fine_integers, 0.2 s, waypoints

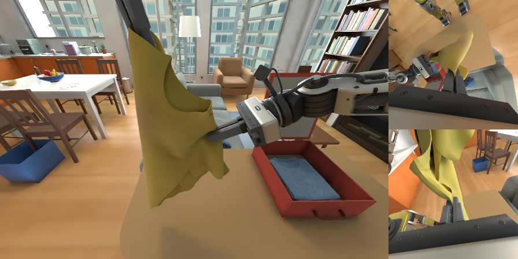R 386 -42 351, 0 90 -44, 100 -1 0, 3. L 393 79 529, -1 -26 -97, 63 75 -20, 3. Base. Head 0 34. Camera 128 0 543, 83 0 -56, 0 -100 0
38608,-4167,35137,-15401,-15287,-9622,320,39338,7929,52912,10106,28632,-3794,262,0,0,0,11,5991

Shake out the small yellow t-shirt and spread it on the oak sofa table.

38709,-5232,35902,-15825,-15712,-9232,590,39331,8229,52712,7924,29450,-3885,2,-25,-1,-1,11,6005
